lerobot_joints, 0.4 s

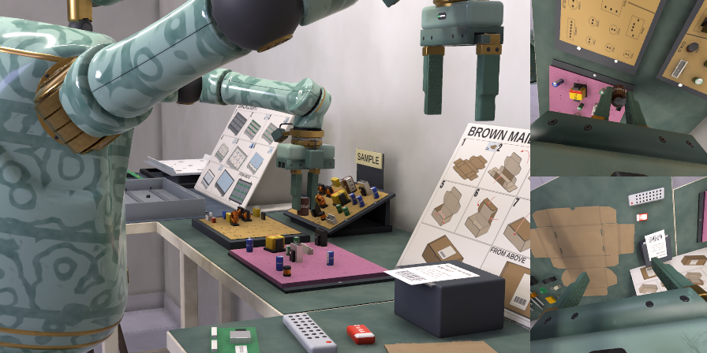R joints 139 58 -109 78 -126 138 147, 508 -425 322, 0 0 -100, 0 100 0, 110. L joints 104 42 -100 90 126 -102 1, 542 233 92, -5 0 -100, 98 19 -4, 23. Torso joints 265. Base. Camera 26 -1262 374, 28 95 -14, 96 -28 0
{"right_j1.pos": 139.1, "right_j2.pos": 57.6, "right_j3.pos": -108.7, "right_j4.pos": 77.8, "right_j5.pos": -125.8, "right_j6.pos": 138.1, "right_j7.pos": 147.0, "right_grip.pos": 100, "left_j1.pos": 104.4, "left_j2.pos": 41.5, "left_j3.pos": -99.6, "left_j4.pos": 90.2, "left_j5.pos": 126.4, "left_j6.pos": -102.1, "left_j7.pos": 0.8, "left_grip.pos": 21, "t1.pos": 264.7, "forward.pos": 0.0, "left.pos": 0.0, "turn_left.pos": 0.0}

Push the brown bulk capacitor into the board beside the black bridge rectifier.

{"right_j1.pos": 139.1, "right_j2.pos": 57.5, "right_j3.pos": -108.8, "right_j4.pos": 77.8, "right_j5.pos": -125.8, "right_j6.pos": 138.1, "right_j7.pos": 147.0, "right_grip.pos": 100, "left_j1.pos": 97.9, "left_j2.pos": 52.3, "left_j3.pos": -90.8, "left_j4.pos": 93.4, "left_j5.pos": 122.8, "left_j6.pos": -108.5, "left_j7.pos": -47.0, "left_grip.pos": 0, "t1.pos": 264.7, "forward.pos": -0.1, "left.pos": -0.1, "turn_left.pos": 0.0}
